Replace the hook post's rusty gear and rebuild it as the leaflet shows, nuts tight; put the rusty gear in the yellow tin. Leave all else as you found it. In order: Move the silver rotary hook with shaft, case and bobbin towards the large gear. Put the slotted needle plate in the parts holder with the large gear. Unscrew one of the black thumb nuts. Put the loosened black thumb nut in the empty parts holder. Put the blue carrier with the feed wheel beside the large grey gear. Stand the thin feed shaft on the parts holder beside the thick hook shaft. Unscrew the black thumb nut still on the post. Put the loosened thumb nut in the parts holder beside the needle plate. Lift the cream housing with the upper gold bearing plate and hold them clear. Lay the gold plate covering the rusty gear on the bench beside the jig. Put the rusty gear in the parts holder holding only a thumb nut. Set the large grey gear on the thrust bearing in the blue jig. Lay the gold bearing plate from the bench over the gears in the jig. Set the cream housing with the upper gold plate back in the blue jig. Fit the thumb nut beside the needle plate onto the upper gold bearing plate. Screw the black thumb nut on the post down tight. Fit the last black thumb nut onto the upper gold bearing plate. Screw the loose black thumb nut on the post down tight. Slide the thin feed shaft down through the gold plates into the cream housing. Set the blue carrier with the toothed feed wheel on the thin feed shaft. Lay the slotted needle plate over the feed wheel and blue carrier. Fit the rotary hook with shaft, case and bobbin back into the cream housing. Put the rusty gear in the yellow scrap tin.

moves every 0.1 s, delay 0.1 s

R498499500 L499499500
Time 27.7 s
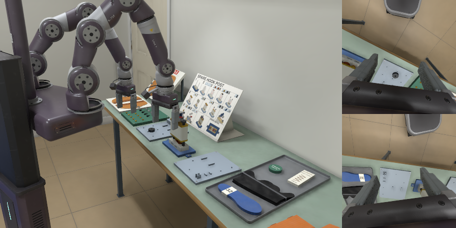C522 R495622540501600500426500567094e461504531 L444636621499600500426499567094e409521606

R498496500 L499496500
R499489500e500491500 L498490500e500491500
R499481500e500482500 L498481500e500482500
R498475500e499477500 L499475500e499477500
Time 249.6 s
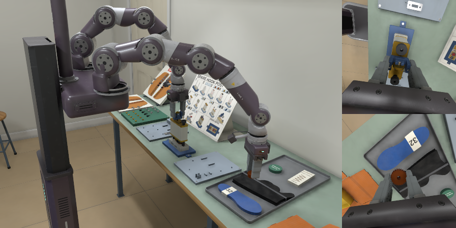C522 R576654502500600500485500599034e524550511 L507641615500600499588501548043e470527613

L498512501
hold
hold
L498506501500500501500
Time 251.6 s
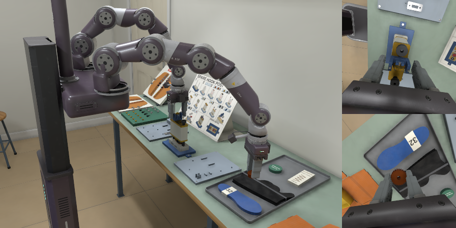C522 R576654502500600500485500599034e524550511 L507642615499600500588501548062e470527612

hold
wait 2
L499491500
L498481502500499500500
L497470507500492500500
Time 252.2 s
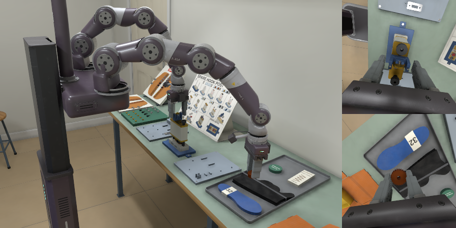C522 R576654502500600500485500599034e524550511 L507639615499600500587500549062e469524612

L494467514500482500500
L492477523500471500500
L490490530500463501500
L489498533500459501500
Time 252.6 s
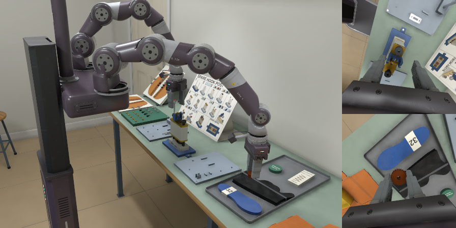C522 R576654502500600500485500599034e524550511 L504630623499600500563500578062e464516617

L490500532500459500500
L489501532500459500500
L489502532501459500500
L489508532501459500500
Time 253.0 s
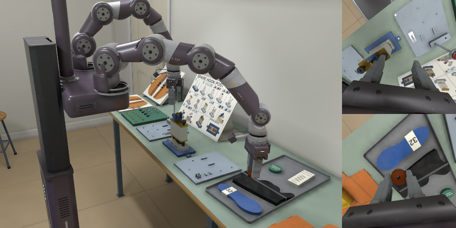C522 R576654502500600500485500599034e524550511 L501630637499600500508500600062e462516625

L489516532500460500500
L490531529500464500500
L492543523501471500474
L494552514501482500500
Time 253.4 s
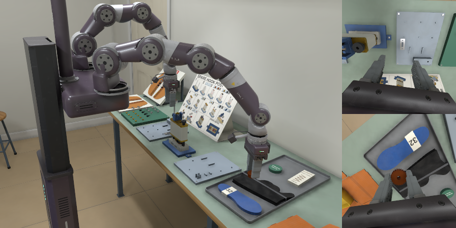C522 R576654502500600500485500599034e524550511 L497642648498600500458500591045e464526634

L497555506501492499500
L498554501
L498551499
L499539499
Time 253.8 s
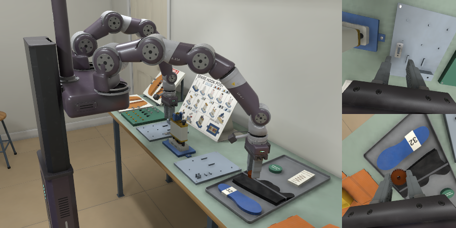C522 R576654502500600500485500599034e524550511 L496665650498600500450499587036e469545637

L499527499
L500513500
hold
hold
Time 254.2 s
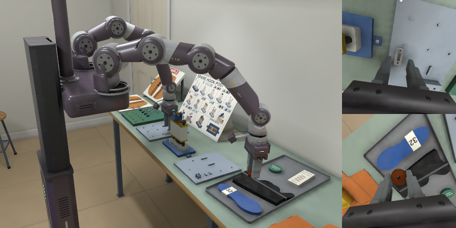C522 R576654502500600500485500599034e524550511 L497672650499600500451499587036e469552637

hold
L498508500
L497516500500501500500
L497519500
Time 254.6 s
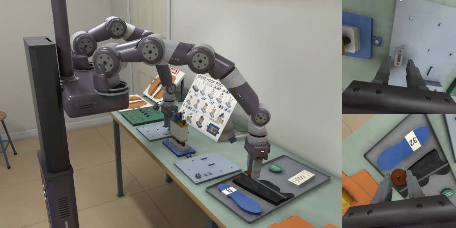C522 R576654502500600500485500599034e524550511 L496676650499600500452499588036e469556637

L499517500
L499511500
hold
hold
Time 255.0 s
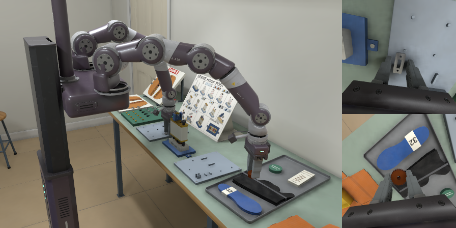C522 R576654502500600500485500599034e524550511 L496681650499600500452499588036e469561637

hold
L499499500500500500464
hold
hold
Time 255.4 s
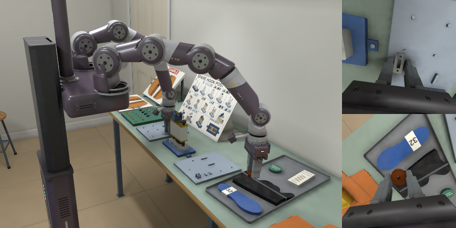C522 R576654502500600500485500599034e524550511 L496681649499600501452499588020e470561637

hold
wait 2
L498492501
L499482501
L499468501
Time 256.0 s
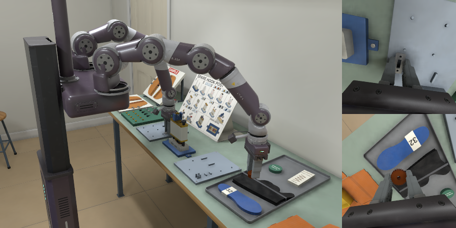C522 R576654502500600500485500599034e524550511 L496677650499600501452499588020e469557637

L499458500
L499451500
L499448500
L499445500
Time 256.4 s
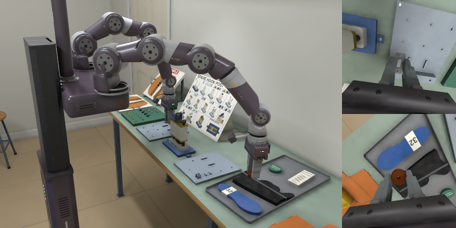C522 R576654502500600500485500599034e524550511 L496658650500600501452499588020e467539636

L499446500
L501446496
L502449489
L506458477
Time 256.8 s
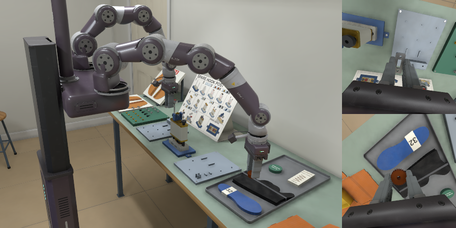C522 R576654502500600500485500599034e524550511 L497636647499600501452499588020e462521632

L510468464
L513481455499500500500
L513492451
L513498451
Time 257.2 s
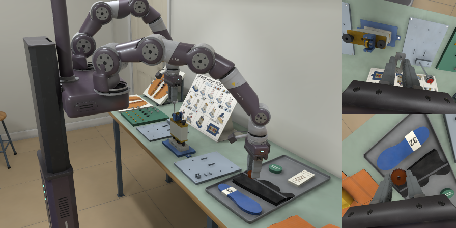C522 R576654502500600500485500599034e524550511 L502628631499600501452499588020e462515621

L512500454
L509500465
L505500477499501500500
L502499488
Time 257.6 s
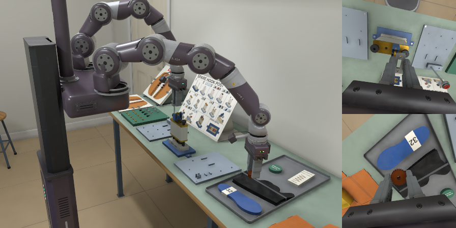C522 R576654502500600500485500599034e524550511 L507628616499600501452499588020e465516612

hold
hold
hold
L498506501500499500500
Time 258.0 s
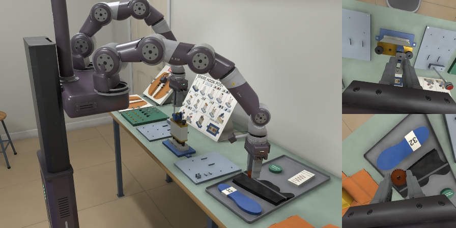C522 R576654502500600500485500599034e524550511 L507628615499600500453499588020e465516612

L498513501
L499517501
L499516501500499499500
L498513501
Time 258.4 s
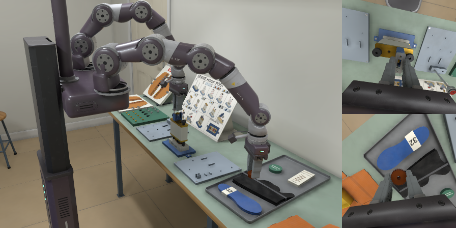C522 R576654502500600500485500599034e524550511 L507634615499600500451499587020e467521612

L498509501
hold
hold
L498499500
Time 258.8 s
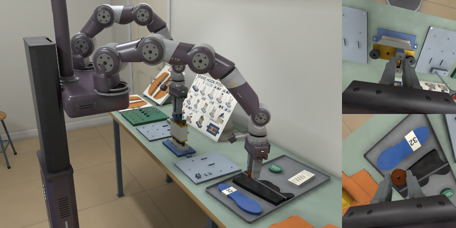C522 R576654502500600500485500599034e524550511 L507637615499600500451499587020e468522612

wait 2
L499502500
L499506500
L498509500
L498512501
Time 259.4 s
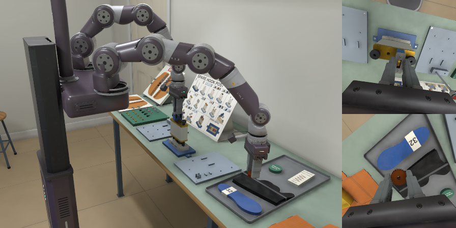C522 R575653502500600500485500599034e524550511 L507637615499600501451499587020e468523612

L498512501
L498511501
L498507501
L497504501
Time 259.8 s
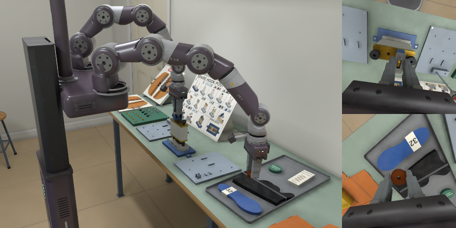C522 R575654502500600500485500599034e524550511 L507637615500600501451499587020e469523612

hold
hold
hold
L498502501
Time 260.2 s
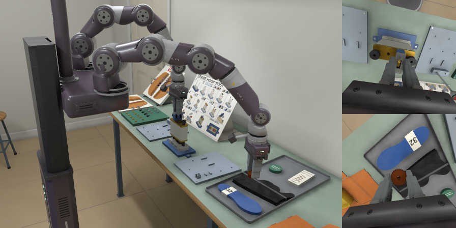C522 R576654502500600500485500599034e524550511 L507637615499600500451499587020e468523612

L498501501
L498500501
L498499501
hold
hold
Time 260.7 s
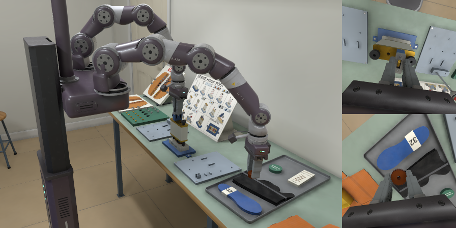C522 R576654502500600500485500599034e524550511 L507637615499600500451500587020e468523612

hold
L498500501500500500516
hold
hold
hold
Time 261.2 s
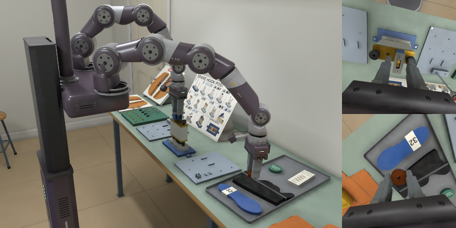C522 R576654502500600500485500599034e524550511 L507638615499600500451500587036e468523612

hold
hold
L498491501500501500500
L498482504500503500505
L498481521500515500500
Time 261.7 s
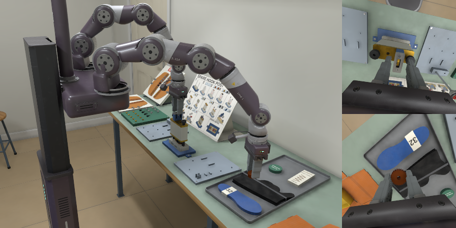C522 R576654502500600500485500599034e524550511 L507634616499600500453499588036e467520612

L497488539500528500510
L497496552500537500500
L497501556500541500516
L496504558501543500500
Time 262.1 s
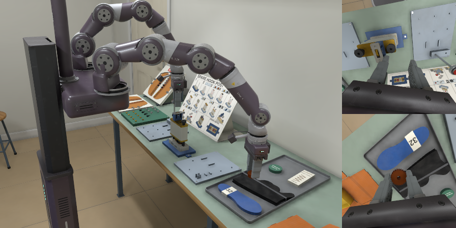C522 R576654502500600500485500599034e524550511 L506632634499600499499501600052e465520624

L496504558501543500503
L496504558501543500500
L495504557501542500500
L495505556501542500500
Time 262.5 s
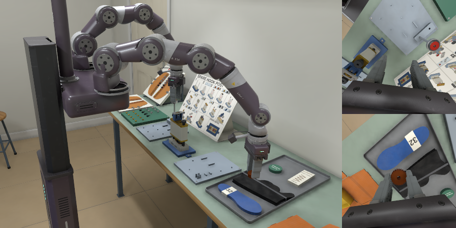C522 R576654502500600500485500599034e524550511 L505634658499600500557501582055e464525638

L496505552501538499500
L497506539501528499500
L497506525501518500500
L499504512501509500500
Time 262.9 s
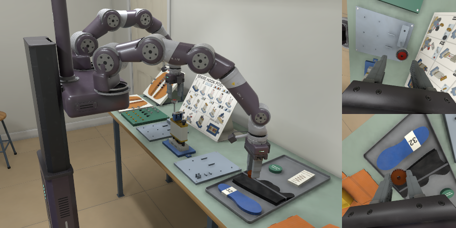C522 R576654502500600500485500599034e524550511 L503636675499600500586501551055e462531647

L499501504
hold
hold
L498506500
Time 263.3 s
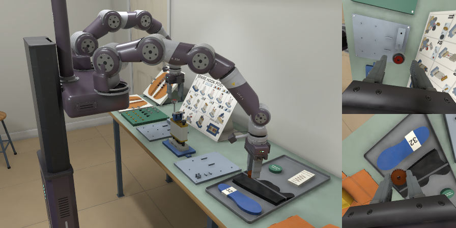C522 R576654502500600500485500599034e524550511 L504636676499600500587501549055e462531648

L498512500499500499500
L498515500
L498514500
L498513500
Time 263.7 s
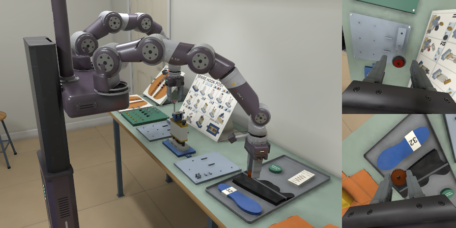C522 R576654502500600500485500599034e524550511 L503642675499600499587501549055e463536648

L498511500
L498507500
hold
hold
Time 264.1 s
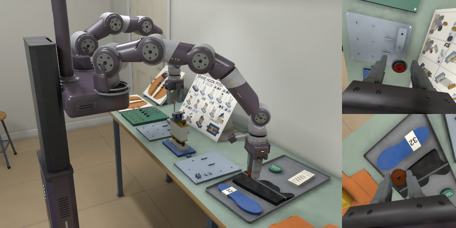C522 R576654502500600500485500599034e524550511 L503646675499600499587501549055e464538649

L499499500500500500460
L499499500500500500460
L499500501500500500460
L498500501500500500490
L498500501500500500490
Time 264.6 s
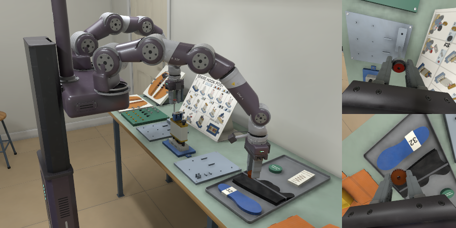C522 R576654502500600500485500599034e524550511 L503646675499600499587501549033e464538649

L498500500501500500490
hold
hold
L499500501500500500500
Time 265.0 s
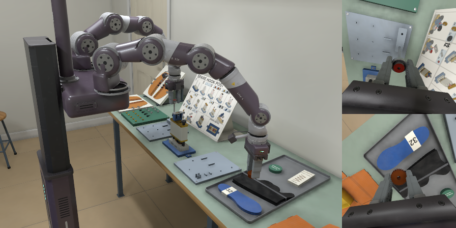C522 R576654502500600500485500599034e524550511 L503646675499600500587501549033e464538649

hold
hold
hold
L498490501
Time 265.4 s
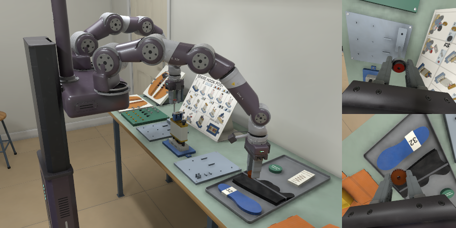C522 R576654502500600500485500599034e524550511 L503645675499600500587501549033e464538649

L498480501
L499472500
L499469498
L502468488
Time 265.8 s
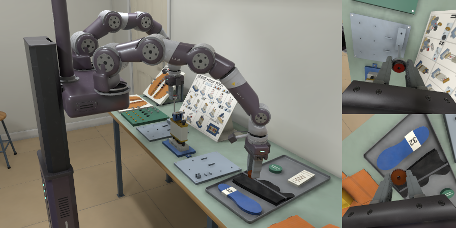C522 R576654502500600500485500599034e524550511 L503636675499600500587500549033e462530647

L505470476
L509471464
L511471457
L512470454
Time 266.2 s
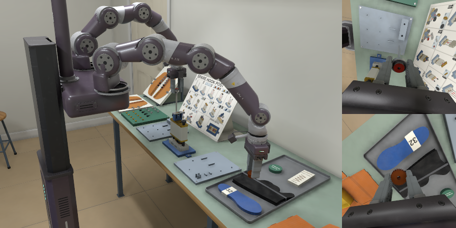C522 R576654502500600500485500599034e524550511 L507624662499600501587500549033e462520638

L512470453
L512470454
L512470454
L512470453498501501500
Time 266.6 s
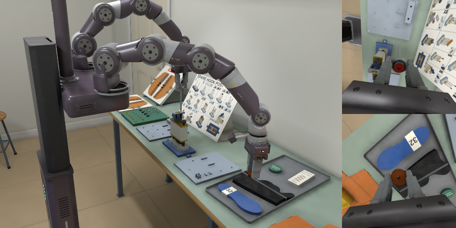C522 R576654502500600500485500599034e524550511 L513612643499600501587500549033e462511626

L511471453
L507474451
L500479448
L493487449
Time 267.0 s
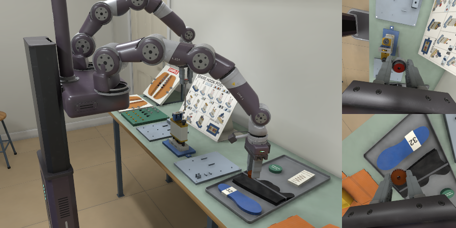C522 R576654502500600500485500599034e524550511 L517602623498600500588501548033e460506615

L487494453
L484501467
L485506482
L491505493
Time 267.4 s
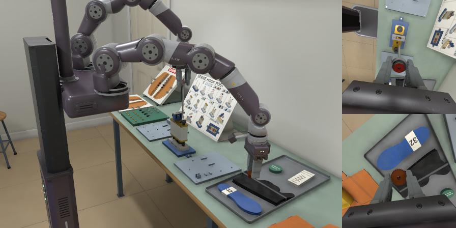C522 R576654502500600500485500599034e524550511 L512601608499600500588501548033e457503608

hold
hold
hold
hold
L498507502
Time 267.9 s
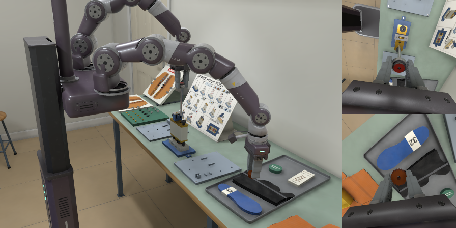C522 R576654502500600500485500599034e524550511 L511602607498600500588502548033e457503608

L497516504
L497520505
L497518504
L498514502
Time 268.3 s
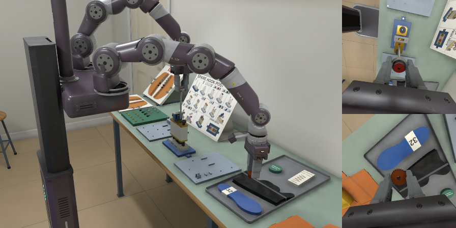C522 R576654502500600500485500599034e524550511 L511609609498600499588502548033e460506608

L498510500
L498504500
hold
hold
